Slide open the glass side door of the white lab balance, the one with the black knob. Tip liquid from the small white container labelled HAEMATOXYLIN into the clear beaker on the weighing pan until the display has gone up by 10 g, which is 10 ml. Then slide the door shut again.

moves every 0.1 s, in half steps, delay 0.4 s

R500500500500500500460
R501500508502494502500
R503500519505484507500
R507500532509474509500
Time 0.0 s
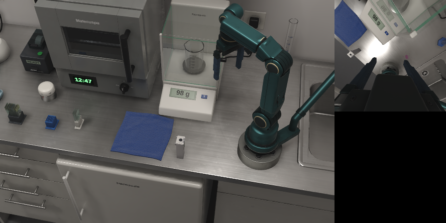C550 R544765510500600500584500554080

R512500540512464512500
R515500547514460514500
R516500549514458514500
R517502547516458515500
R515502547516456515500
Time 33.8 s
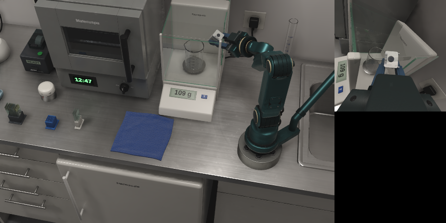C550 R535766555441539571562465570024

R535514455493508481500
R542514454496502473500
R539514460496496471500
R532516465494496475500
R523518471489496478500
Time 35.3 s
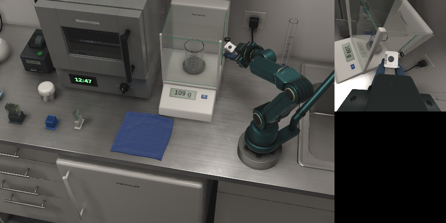C550 R548770541464556574566460563024

R503532432481478477500
R492536420479470476500
R479536416481462479500
R470534418480458483500
R463532425482456487500
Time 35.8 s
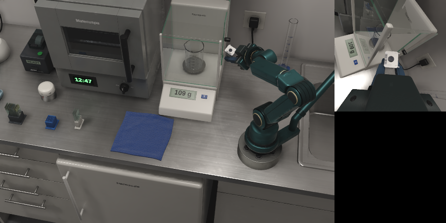C550 R549772537465561571562458567024

R458530431482456489500
R453528436483456491500
R451526440483454491500
R448524443483454493500
R446524447485454494500
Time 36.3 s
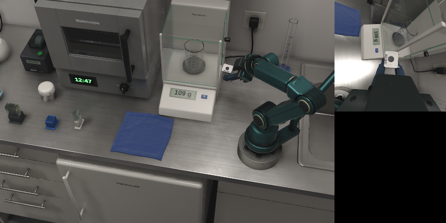C550 R544779520457575551534462586024

R445524449485454496500
R447524451485454496500
R447524453485454496500
R446524455486454496500
R449526453486454496500
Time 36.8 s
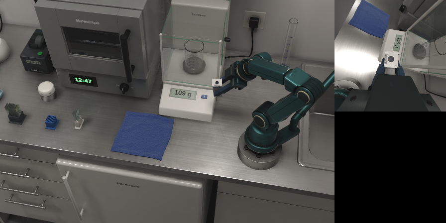C550 R534785508450583526502471596024

R451528454486454496500
R453530454486454496500
R453532454486454498500
R455532454486454498500
R455532454486454498500
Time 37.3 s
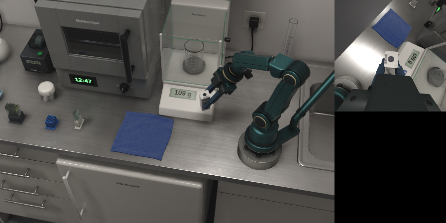C550 R522791497450586496465483592024

R457532455486454500500
R457534453486454500500
R459534451488454502500
R461536449488454502500
R466538448488454502500
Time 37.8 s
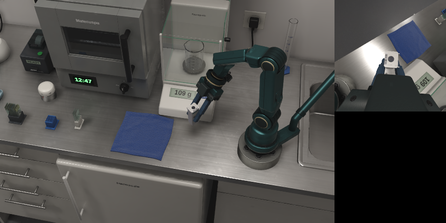C550 R513797488456586474438493578024

R472540447490454500500
R480544448492454501500
R487546451494456501500
R494544461496462501500
R500538474498470502500
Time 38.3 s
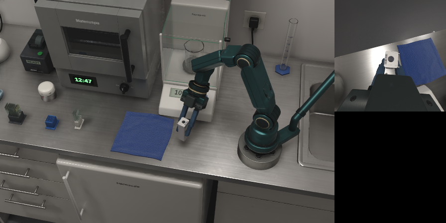C550 R505805477469582453415499553024

R502530486500478500500
R505524493502486500500
R502514498502492500500
hold
hold
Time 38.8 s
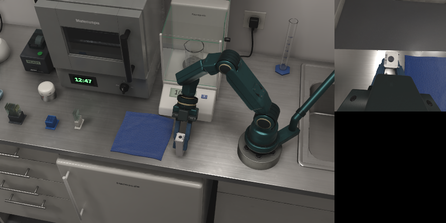C550 R503814468484580443404500527024

hold
R500500500500500500522
hold
hold
hold
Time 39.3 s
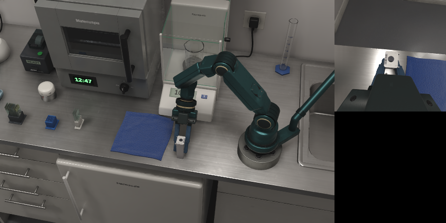C550 R503816468487581443402500522024

R502496502
R505478519500502498500
R510456540500504498500
R524446563503514494500
R539448573504524490500
